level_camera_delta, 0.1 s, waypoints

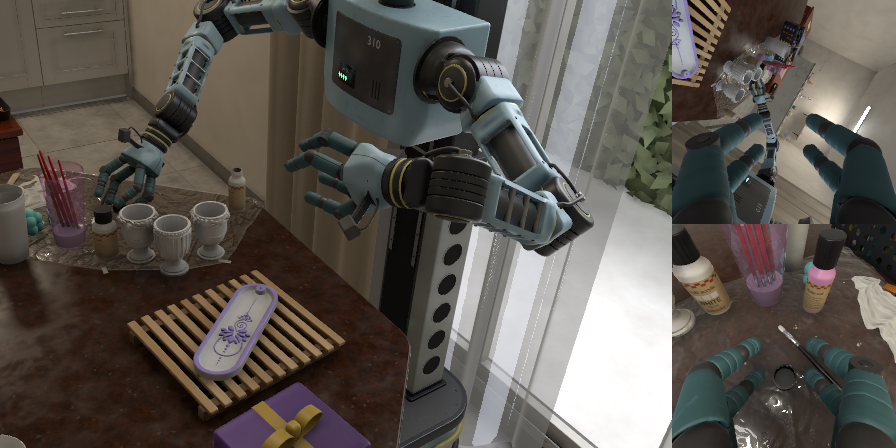R -390 759 1267, -46 64 -61, -80 0 60, 43, tips 19 -30 131, 19 29 131, -19 29 131, -19 -29 131. L 1 445 847, -76 27 60, -46 -87 -19, 42, tips 19 29 131, 19 -29 131, -19 -29 131, -19 29 131. Camera 786, 4 52 85, 100 -8 0

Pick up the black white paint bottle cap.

R500500500500500500488t500511500i500490500m500490500r500510500 L500500499500500500501t500500500i500499500m500499500r500501500
